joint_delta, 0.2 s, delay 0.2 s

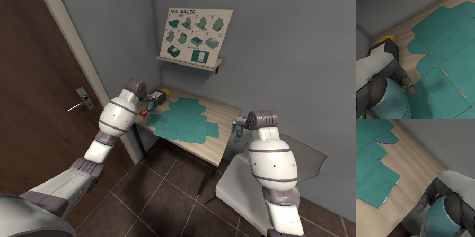R joints 49 15 -15 107 15 -94 14, 740 -167 851, -7 0 -100, 99 9 -7, 41, tips 21 14 153, 21 98 154, 8 54 93. L joints 50 31 -5 103 30 -96 11, 737 375 886, -15 1 -99, -99 -2 15, 36, tips 22 -16 153, 22 -92 155, 8 -54 93. Torso joints 460. Base. Head 18 44. Camera 205 25 1423, 69 22 -69, 30 -95 0

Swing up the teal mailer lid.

R560475458426506505499494t500505500i501494500m500500501 L586470450380479506485477t500484500i502518500m500500500 B500500500
